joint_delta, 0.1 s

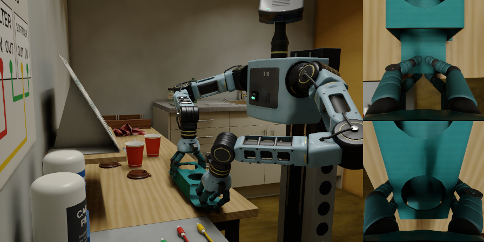R joints 74 31 -97 109 71 -80 82, 387 -61 50, 0 0 -100, 100 -2 0, 99, tips 18 -56 131, 19 59 131, -19 59 131, -19 -57 131. L joints 21 57 -42 111 -103 71 -145, 394 178 26, -1 -45 -89, -100 3 0, 4, tips 18 10 131, 19 -10 131, -19 -10 131, -19 10 131. Torso joints 676. Base. Camera 751 1012 415, -30 -94 -15, -95 30 1

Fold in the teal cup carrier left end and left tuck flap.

R490498494492489511498485t500530501i500451498m500452499r500545499 L563451437523371598608501t500500501i500500501m500500499r500499499 B500500500
